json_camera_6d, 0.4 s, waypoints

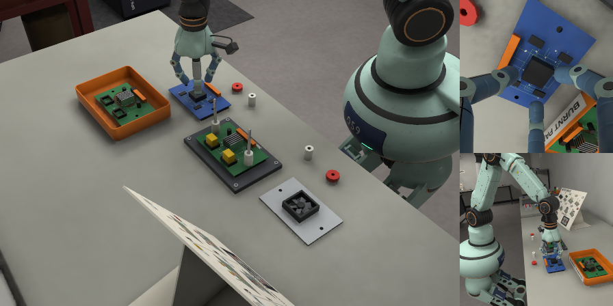R -77 -167 1131, 0 71 71, -81 41 -41, 43, tips 0 -29 147, 26 15 147, -26 15 147. Base. Camera 732, 0 -71 -70
{"arm": {"position": [-0.077, -0.167, 1.131], "rotation": [0.584, 0.573, -0.574, -0.812, 0.412, -0.414], "gripper": 0.043, "thumb": [0.000, -0.029, 0.147], "index": [0.026, 0.015, 0.147], "middle": [-0.026, 0.015, 0.147]}, "base": [0.000, 0.000, 0.000]}

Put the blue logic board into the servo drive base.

{"arm": {"position": [-0.078, -0.148, 1.150], "rotation": [0.584, 0.574, -0.574, -0.812, 0.411, -0.414], "gripper": 0.043, "thumb": [0.000, -0.029, 0.147], "index": [0.026, 0.015, 0.147], "middle": [-0.026, 0.015, 0.147]}, "base": [0.000, 0.000, 0.000]}
